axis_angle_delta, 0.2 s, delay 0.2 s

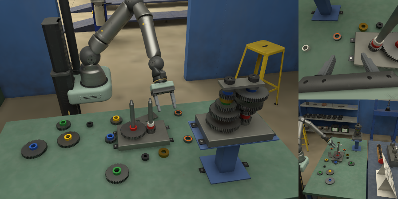R 396 -400 101, 10 -70 -71, -99 -14 1, 68. Base. Camera 170 -1362 797, 12 83 -55, 99 -16 -2

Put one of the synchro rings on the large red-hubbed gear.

position: 9.5 1.2 -0.8; rotation: -0.06 -0.16 0.98 2.3
base: 0.0 0.0 0.0
